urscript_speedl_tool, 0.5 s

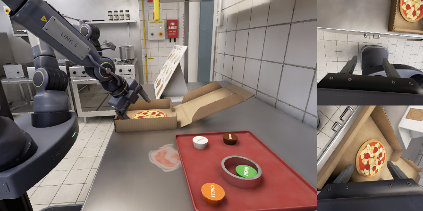R -79 240 626, 41 79 47, 52 -62 59, 95. L -273 169 839, 15 98 -13, 4 -14 -99, 71. Base. Camera 1170, -1 33 94, 100 4 0

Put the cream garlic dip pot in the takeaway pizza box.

speedl(in_tool([-0.001, -0.005, -0.005, 0.09, 0.00, 0.00]), a=5) # right
rq_move(36) # right
speedl(in_tool([0.000, 0.000, 0.000, 0.00, 0.00, 0.00]), a=5) # left
rq_move(91) # left
set_base([0.000, 0.000, 0.000])
